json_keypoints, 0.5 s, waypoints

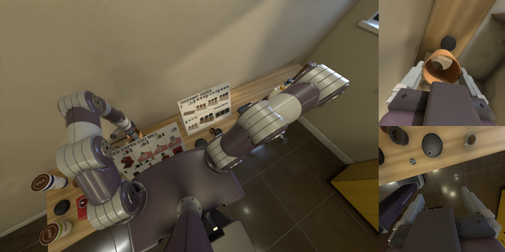R 96 -545 228, 0 0 -100, 0 -100 0, 94. L 468 181 143, 0 -1 -100, -94 -33 0, 87. Base. Camera 0 -28 936, 42 -18 -89, -40 -91 0
{"right": {"points": [96.3, -545.2, 347.7, 96.2, -487.9, 227.9, 96.2, -601.9, 227.6]}, "left": {"points": [467.1, 181.8, 262.9, 417.2, 162.7, 142.8, 518.0, 198.5, 142.9]}, "base": [0.0, 0.0, 0.000]}

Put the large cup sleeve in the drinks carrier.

{"right": {"points": [96.3, -544.5, 348.0, 96.1, -487.4, 228.1, 96.1, -601.4, 228.0]}, "left": {"points": [464.9, 243.9, 238.6, 415.3, 230.2, 118.6, 514.7, 257.1, 118.6]}, "base": [0.0, -0.2, 0.000]}
